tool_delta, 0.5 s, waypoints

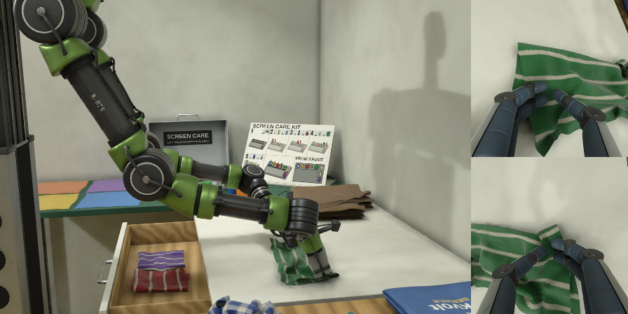R 204 501 1226, 35 88 33, 16 29 -94, 8, tips 0 -13 145, 12 11 147, -12 12 147. L 156 502 1441, 55 79 -27, -11 -25 -96, 7, tips 0 13 146, 12 -12 146, -12 -9 146. Base. Camera 1326, 0 17 99, 100 2 0

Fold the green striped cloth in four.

R519501498500499500511i500500500m500520505 L493498505500499499514t500500500i500501499m500473506 B500500500
